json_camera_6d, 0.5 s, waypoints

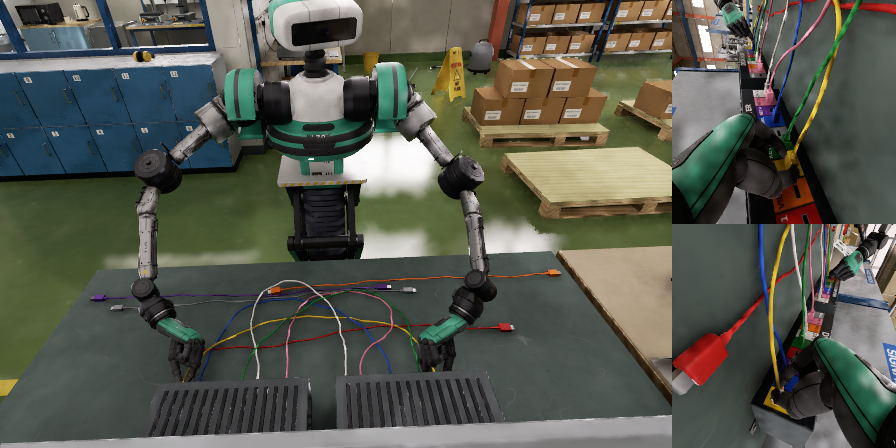R -339 348 820, 3 95 -32, 100 -1 6, 0, tips 16 36 125, 18 52 125, 7 45 63, -10 43 55, -22 42 51. L 221 333 801, 1 99 -16, 100 -1 1, 6, tips 19 -32 124, 15 -62 126, 7 -45 63, -10 -43 56, -22 -42 51. Base. Camera 795, -3 -81 -59
{"right": {"position": [-0.339, 0.348, 0.820], "rotation": [-0.059, 0.326, 0.944, 0.998, -0.006, 0.064], "gripper": 0.000, "thumb": [0.016, 0.036, 0.125], "index": [0.018, 0.052, 0.125], "middle": [0.007, 0.045, 0.063], "ring": [-0.010, 0.043, 0.055], "little": [-0.022, 0.042, 0.051]}, "left": {"position": [0.221, 0.333, 0.801], "rotation": [-0.011, 0.157, 0.987, 1.000, -0.008, 0.012], "gripper": 0.006, "thumb": [0.019, -0.032, 0.124], "index": [0.015, -0.062, 0.126], "middle": [0.007, -0.045, 0.063], "ring": [-0.010, -0.043, 0.056], "little": [-0.022, -0.042, 0.051]}, "base": [0.000, 0.000, 0.000]}

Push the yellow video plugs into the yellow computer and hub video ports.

{"right": {"position": [-0.341, 0.349, 0.809], "rotation": [-0.055, 0.334, 0.941, 0.998, 0.000, 0.059], "gripper": 0.000, "thumb": [0.018, 0.057, 0.116], "index": [0.020, 0.034, 0.116], "middle": [0.007, 0.045, 0.063], "ring": [-0.010, 0.043, 0.055], "little": [-0.022, 0.042, 0.052]}, "left": {"position": [0.221, 0.334, 0.801], "rotation": [-0.012, 0.156, 0.988, 1.000, -0.007, 0.013], "gripper": 0.000, "thumb": [0.022, -0.048, 0.119], "index": [0.018, -0.045, 0.119], "middle": [0.007, -0.045, 0.063], "ring": [-0.010, -0.043, 0.055], "little": [-0.022, -0.042, 0.051]}, "base": [0.000, 0.000, 0.000]}
